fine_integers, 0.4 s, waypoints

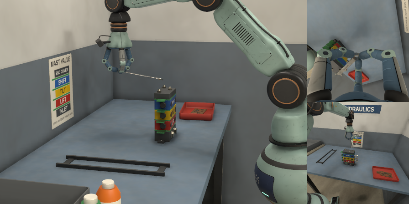R 453 -348 241, 0 0 -100, 10 -99 0, 14, tips 0 -17 132, 11 6 130, -12 9 132. Base. Camera 605 1311 505, -16 -96 -22, -99 16 0
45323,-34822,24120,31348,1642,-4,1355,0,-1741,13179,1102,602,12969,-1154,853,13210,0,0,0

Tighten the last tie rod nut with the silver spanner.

45328,-35308,23733,31269,1127,-29,58,0,-395,12256,102,-98,12269,-54,-747,11710,-12,-1,-5
